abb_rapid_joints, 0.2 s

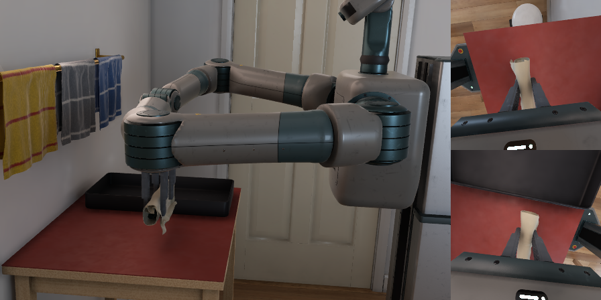R joints 97 28 -100 106 94 -81 -17, 574 -94 94, 0 1 -100, -100 -6 0, 30. L joints 88 22 -88 104 89 -91 -5, 565 40 95, 0 0 -100, 100 6 0, 30. Torso joints 626. Base. Camera 272 1220 539, 10 -97 -23, -99 -11 3
T_ROB_R: MoveAbsJ [96.9,28.1,-100.3,105.9,93.6,-81.2,-16.6], vmax, fine, tool0;
T_ROB_R: g_MoveTo 30.2;
T_ROB_L: MoveAbsJ [88.4,21.8,-88.5,103.6,88.5,-91.4,-4.8], vmax, fine, tool0;
T_ROB_L: g_MoveTo 29.7;
Set_torso [625.6];
Set_base [0.0,0.0,0.0];

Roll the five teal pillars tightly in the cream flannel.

T_ROB_R: MoveAbsJ [97.7,29.4,-99.5,105.0,94.8,-82.4,-25.1], vmax, fine, tool0;
T_ROB_R: g_MoveTo 24.4;
T_ROB_L: MoveAbsJ [89.3,20.2,-87.7,103.9,89.7,-92.3,3.3], vmax, fine, tool0;
T_ROB_L: g_MoveTo 24.2;
Set_base [0.1,0.0,0.0];
